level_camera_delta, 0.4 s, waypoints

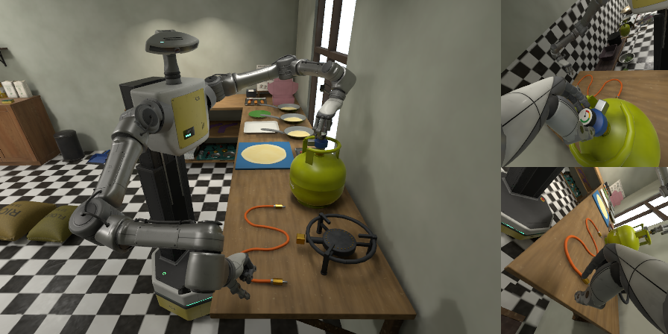R -27 642 457, 40 91 -4, 11 0 99, 17, tips 15 27 134, 16 74 136, 7 47 80, -11 44 71. L 291 400 994, 0 100 2, 64 -1 77, 39, tips 14 -23 134, 26 -78 135, 7 -77 135, -11 -47 60. Base. Camera 732, -1 49 87, 100 3 0

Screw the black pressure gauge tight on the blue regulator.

R500500500500500500499t500500500i499500500m500500500r500500500 L500500501500407498506t500503500i499497500m500496500r500503510 B500500500
